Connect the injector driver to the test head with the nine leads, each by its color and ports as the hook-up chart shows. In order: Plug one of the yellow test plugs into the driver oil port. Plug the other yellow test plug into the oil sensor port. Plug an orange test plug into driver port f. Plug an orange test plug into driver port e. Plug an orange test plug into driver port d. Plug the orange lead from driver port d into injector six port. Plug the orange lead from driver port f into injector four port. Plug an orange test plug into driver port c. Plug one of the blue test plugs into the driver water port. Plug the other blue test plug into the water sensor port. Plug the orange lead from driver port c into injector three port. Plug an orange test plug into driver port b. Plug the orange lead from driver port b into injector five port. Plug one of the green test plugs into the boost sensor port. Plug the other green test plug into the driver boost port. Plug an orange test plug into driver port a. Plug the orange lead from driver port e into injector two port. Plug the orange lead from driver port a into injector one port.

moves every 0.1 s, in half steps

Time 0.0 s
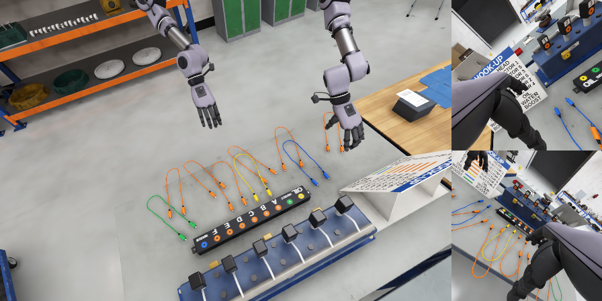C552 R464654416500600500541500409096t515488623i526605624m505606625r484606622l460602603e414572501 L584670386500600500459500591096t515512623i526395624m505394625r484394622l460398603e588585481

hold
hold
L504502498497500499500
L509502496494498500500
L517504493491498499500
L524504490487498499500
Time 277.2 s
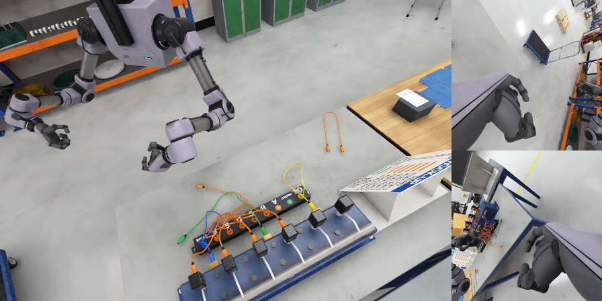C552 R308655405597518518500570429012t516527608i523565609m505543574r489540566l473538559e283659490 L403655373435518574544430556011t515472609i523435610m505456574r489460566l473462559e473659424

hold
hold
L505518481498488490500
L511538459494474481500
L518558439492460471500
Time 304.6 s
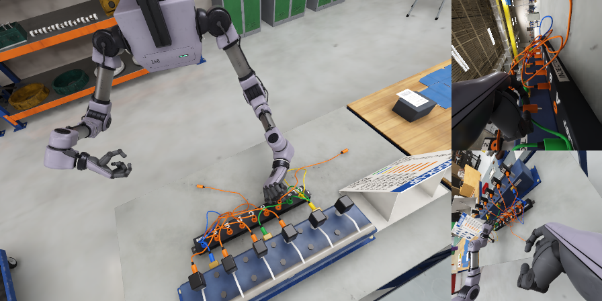C552 R386655367579518559531570436012t516527608i523565609m505543574r489540566l473538559e327659432 L524701334528545415583532545003t514467609i522444610m505455562r488457555l472460550e511670462

L497500499t502492497i499507496
hold
hold
hold
L500508500503500503500
L500518500508500503500
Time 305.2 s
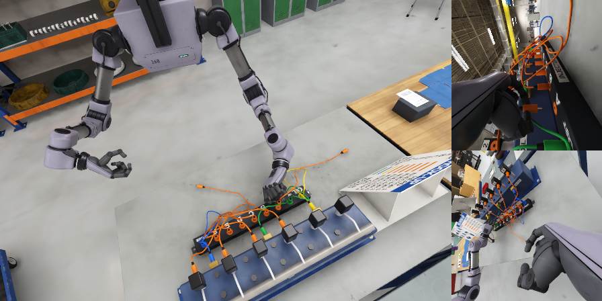C552 R386655367579518559531570436012t516527608i523565609m505543574r489540566l473538559e327659432 L524702334527546416583533545002t514467609i522444610m505455562r488457555l472460550e510670461

L499522498509500505500
L499522498509498505500
L500518500
L501514502502500504500t502491496i499508496r500500501
L499514503497500510500t503489495i499510494
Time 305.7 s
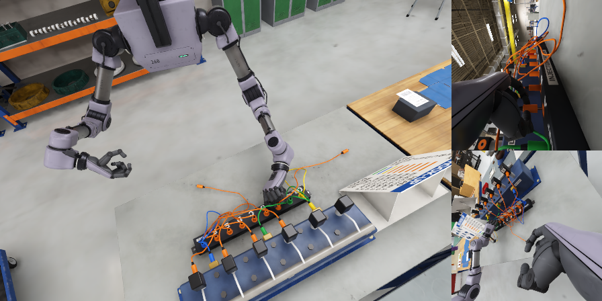C552 R386655367579518559531570436012t516527608i523565609m505543574r489540566l473538559e327659432 L523707334526552418582534547002t514467609i522444610m505455562r488457555l472460550e510670459

L500514504493500514500
L500518506492500516500t504487495i499511494
L499522507492502518500t505485494i499513493
L499526507493502520500t506484492i499515491
L499528507493500520500t507482491i499517489
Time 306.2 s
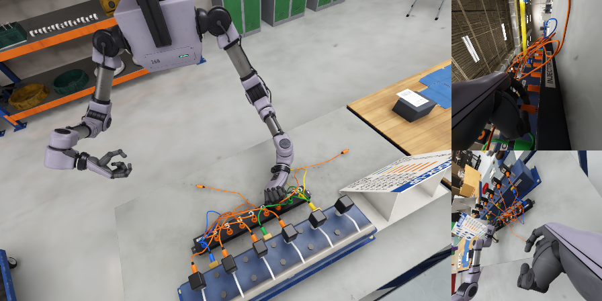C552 R387655367579518559531570436012t516527608i523565609m505543574r489540566l473538559e327659432 L524710334518549414576549544000t509465608i522444610m505455562r488457556l472460550e514668458

L497526510495500515500t509481490i499519487
L497524510t509480489i498520486
L497520508502500504500t510480489
hold
hold
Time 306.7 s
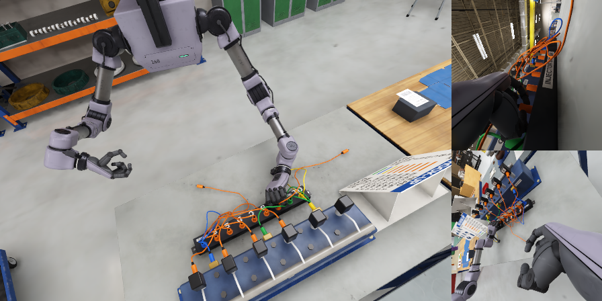C552 R387655367579518559532570436012t516527608i523565609m505543574r489540566l473538559e327659432 L524711334515547413572555542000t507462607i522444609m505455562r488457556l472460550e515667456

hold
L493510505510500481500t509483491i498518487m500500501l500500501
L493500499515502464500t507492496i499509494m500501505r500502504l500501504
L495494498513500469500t504503501i500497499m500501506r500502507l501503508
L499492498507498484500t508508502i501492500m500502508r500501507l500501506
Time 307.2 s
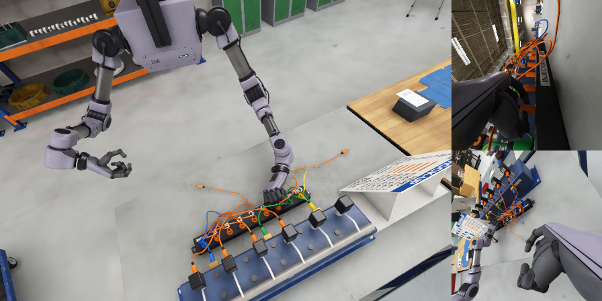C552 R386655367579518559531570436012t516527608i523565609m505543574r489540566l473538559e327659432 L523711334523551417581537546001t509465608i522443609m505456568r489459561l473462556e511669458

L499492498t508508502i501491500m500501507r500501507l500501505
L499494498i501492501m500500506
L498498501t504504500i500498500r500501502
Lt501500499i500501500
Lt499499499
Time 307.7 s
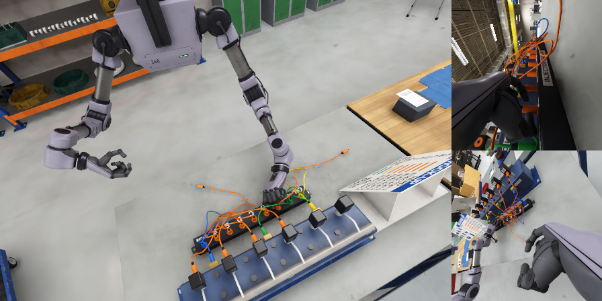C552 R386655367579518559531570436012t516527608i523565609m505543574r489540566l473538559e327659432 L523710334524551417581537546011t517472608i522436609m505457575r489460566l473462559e510669459

Lt498498500
hold
hold
L495478515t500502500i500498500
L490452528
L490422528
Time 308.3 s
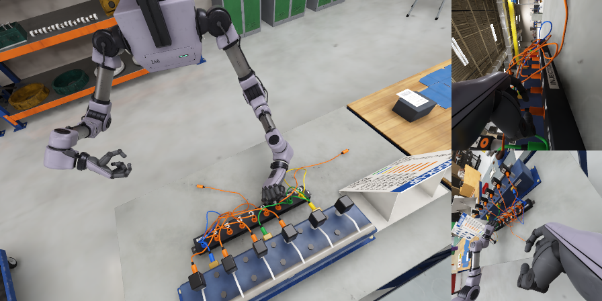C552 R386655367579518559531570436012t516527608i523565609m505543574r489540566l473538559e327659432 L522705337524551418581536546011t516472608i523435609m505457575r489460566l473462559e510671464

L489402520503500503500
L476416525515500522500
L459446536529500540500
L447482545541498553500
L445502546547494557500
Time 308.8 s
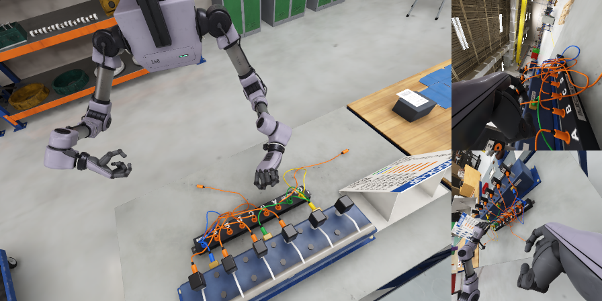C552 R386655367579518559531570436012t516527608i523565609m505543574r489540566l473538559e327659432 L514689346510570429571545554012t516473608i523434609m505457575r489460566l473462559e511672471

L447512550551488557500
L449518555554484554500
L453528556553478552500
L460536551554474549500
L470536538545476538500
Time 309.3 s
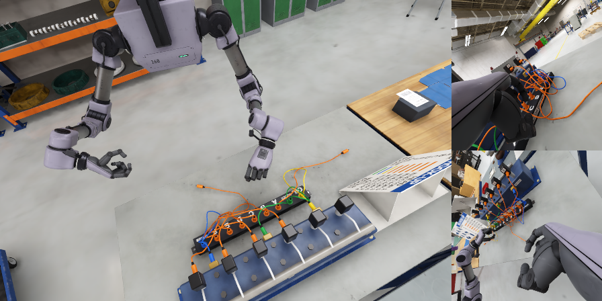C552 R386655367579518559531570436012t516527608i523565609m505543574r489540566l473538559e327659432 L499696361477592468536539585013t516473608i523434609m505457575r489460566l473462559e506674475

L480528525533480528500
L490518513518488517500
L498508505507496506500
L500500500
hold
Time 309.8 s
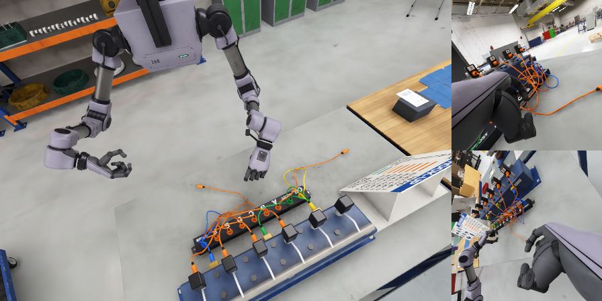C552 R386655367579518559531570436012t516527608i523565609m505543574r489540566l473538559e327659432 L496700365467592479523529593013t516473608i523434609m505457575r489460566l473462559e503675476

B499499499
B496492494
B491478484
B484464473
B479455466
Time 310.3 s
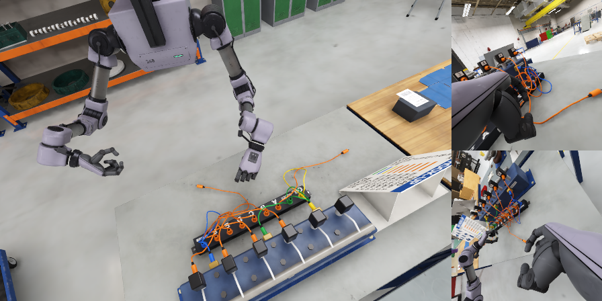C552 R373655371581518555529570435012t516527608i523565609m505543574r489540566l473538559e317659438 L483699364467592481527529592013t516473608i523434609m505457575r489460566l473462559e494675475

B477452464
B479455466
B483464472
B489477482
hold
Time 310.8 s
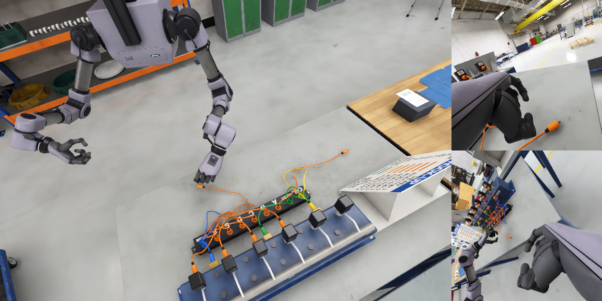C552 R337655386587518546521571432012t516527608i523565609m505543574r489540566l473538559e290659458 L446700367465592485537529588013t516473608i523434609m505457575r489460566l473462559e470675475

hold
hold
hold
hold
hold
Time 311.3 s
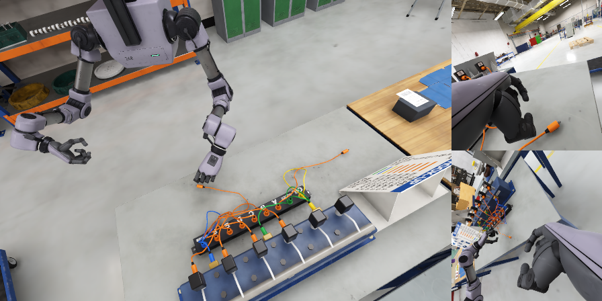C552 R339655385587518546521570432012t516527608i523565609m505543574r489540566l473538559e290659458 L447700367465592484537529588013t516473608i523434609m505457575r489460566l473462559e471675475

hold
L499512503509492505500
L498526505519484510500
L497540508532478515500
L497548508539472517500
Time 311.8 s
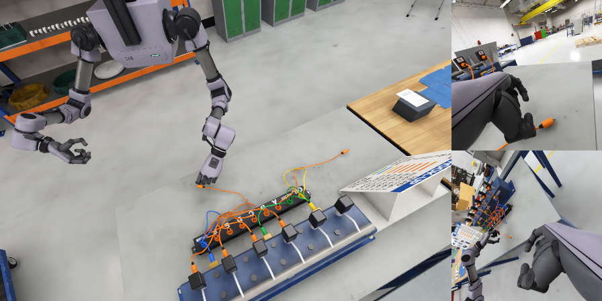C552 R339655385587518546521570432012t516527608i523565609m505543574r489540566l473538559e290659458 L447705368460591493526519595013t516473608i523434609m505457575r489460566l473462559e469676474

L496546510536470515500
L494540511534472514500
L495528509525480509500
L500518504517486506500
L501512502510492503500
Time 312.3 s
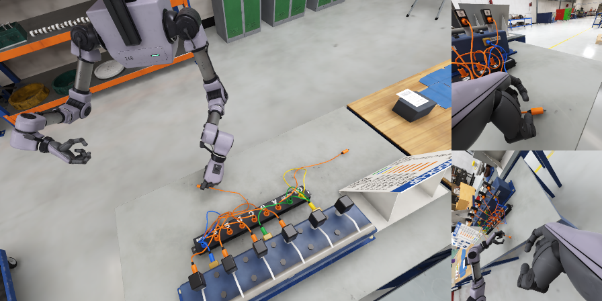C552 R339655385587518546521570432012t516527608i523565609m505543574r489540566l473538559e290659458 L445714371449586507504494600013t516473608i523434609m505457575r489460566l473462559e464677473

L499508503505496502500
hold
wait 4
L502500499
hold
hold
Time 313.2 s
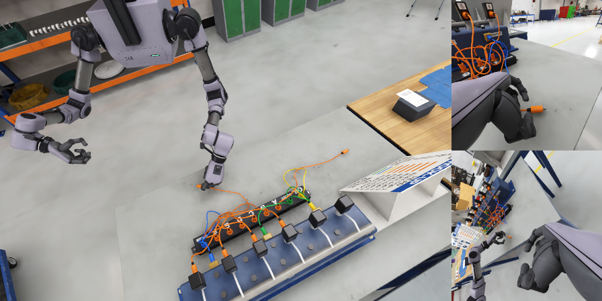C552 R339655385587518546521570432012t516527608i523565609m505543574r489540566l473538559e290659458 L445715371448585508503492600013t516473608i523434609m505457575r489460566l473462559e464677472

hold
L484518493
L471536486
L471538488500498500500
L487528494
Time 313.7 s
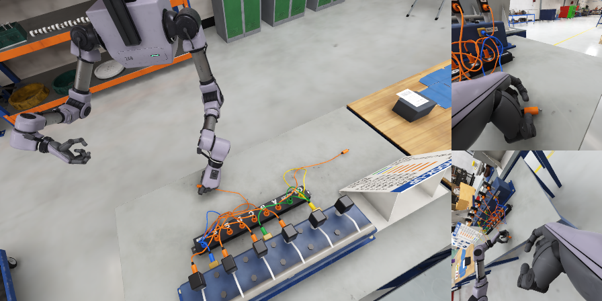C552 R338655385587518546521570432012t516527608i523565609m505543574r489540566l473538559e290659458 L440721369448585508502492600013t516473608i523434609m505457575r489460566l473462559e458677470

L497522499
L500516500
L500510500
L500506500
hold
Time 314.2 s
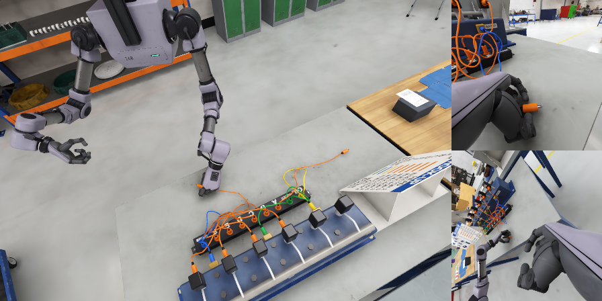C552 R339655385587518546521570432012t516527608i523565609m505543574r489540566l473538559e290659458 L440724369448585507502492600013t516473608i523434609m505457575r489460566l473462559e457677470

L500502500
Ll500500501
Lt500497500i500501500
Lt500494500i500505500
Lt500495500
Li500505500
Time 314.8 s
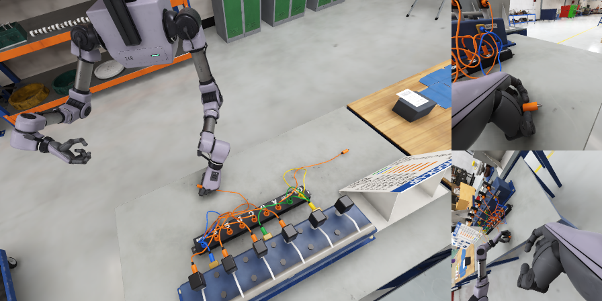C552 R339655385587518546521570432012t516527608i523565609m505543574r489540566l473538559e290659458 L440724369449585507501492600006t516469608i522438609m505457575r489460566l473463559e457677470

Lt500499500i500505500
Lt500499500i500505500
Lt500503500i500501500
Lt501493497i500508496m500500498r500500499l500500499
Lt502484493i499515491m500500497r500500497l500500497
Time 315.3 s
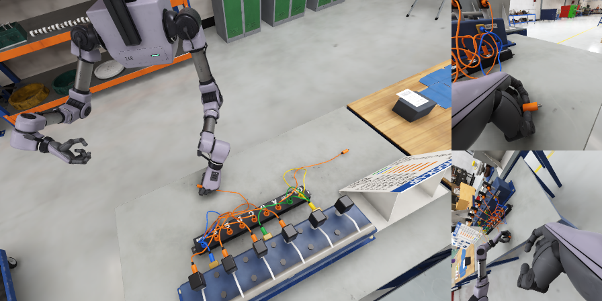C552 R339655385587518546521570432012t516527608i523565609m505543574r489540566l473538559e290659458 L440724369448585507501492600004t516469608i522442609m505456574r489460566l473462559e457677470

Lt503478489i499519487m500500497
Lt503479489m500500497r500500497
Li499518487m500500497r500500497l500500498
Lm500500497l500500498
Li499518488m500500497r500500497l500500498
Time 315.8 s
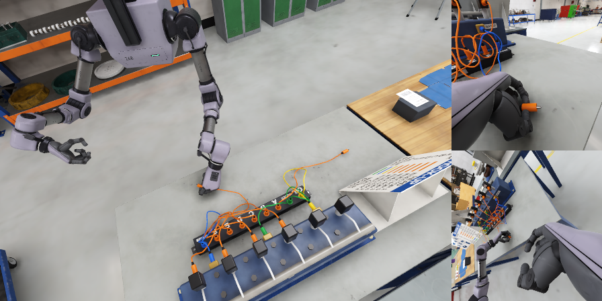C552 R339655385587518546521570432012t516527608i523565609m505543574r489540566l473538559e290659458 L440724369448585508502492600000t513465607i522444609m505456569r489460561l473462556e457677470

Lm500500497r500499497l500500498
L501498502
L501474502m500500497r500499498l500499498
L504446500t505483491i499517489m500500497r500499498l500499498
L516416498503498501500t505487495i499513493r500499498l500499498
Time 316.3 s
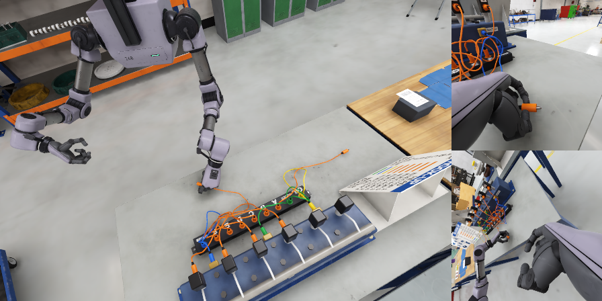C552 R338655385587518546521570432012t516527608i523565609m505543574r489540566l473538559e290659458 L441718369448585507502492600000t512465607i522444609m505456565r488459557l473462553e458677471

L533400495507492501500t505488495i499512493m500499498r500499498l500499498
L559404498517482504500t505486494i499514492r500499499
L581418502528472504500t505485493i499515491l500499499
L595426505534464504500t505484492i499516490
L599432505534458504500l500499500
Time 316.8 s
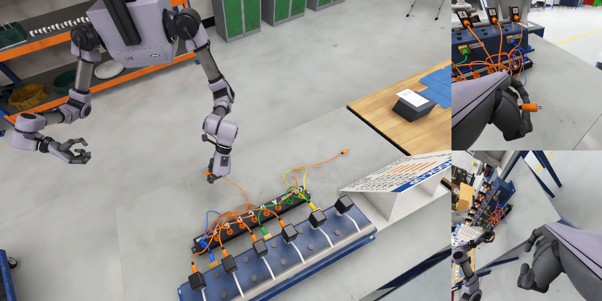C552 R339655385587518546521570432012t516527608i523565609m505543574r489540566l473538559e290659458 L457695369444582512482475595001t513465608i522444609m505455563r488457556l472460551e476672466

L598438508533454502500
L600438511532450498500t505485493i499515491
L600440511531446496500
L598442512528446495500
L582450510522452495500
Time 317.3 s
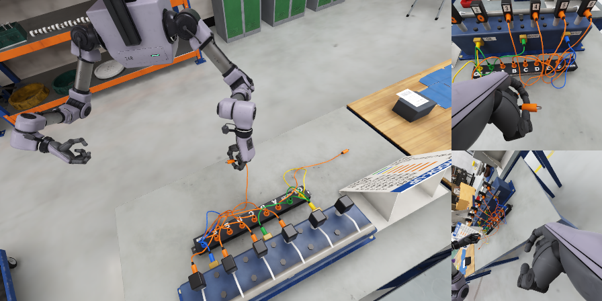C552 R339655385587518546521570432012t516527608i523565609m505543574r489540566l473538559e290659458 L483679372440580507443452566001t513465608i522444609m505455563r488457556l472460551e499658463

L559464508516464496500
L533480506509480496500t504488495i499513493
Lt503492497i499509496
Lt503494498i499507497
L497500499500500500500
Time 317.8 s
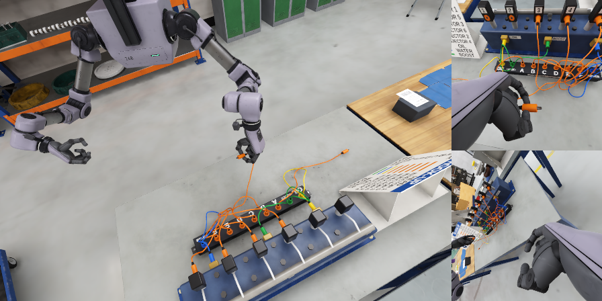C552 R338655385587518546521570432012t516527608i523565609m505543574r489540566l473538559e290659458 L492674373441581503431449552002t513466608i522443610m505455563r488457556l472460551e504654463

L500500500
Lt503494498 B504503496
B515508485
Li500507496 B529515471
L501496491 B540521460
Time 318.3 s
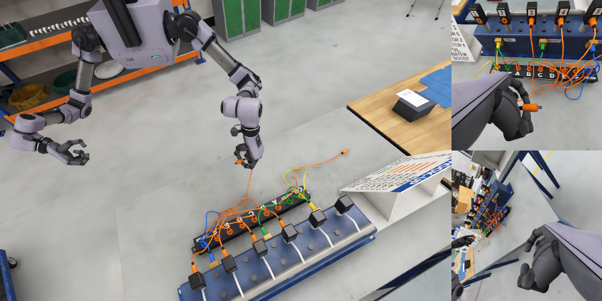C552 R337655383589518542518571432012t516527608i523565609m505543574r489540566l473538559e292659457 L489674365442581505433449554002t514467609i522443610m505455563r488457556l472460551e506654452

B542522457
B535518465
B522511478
hold
hold
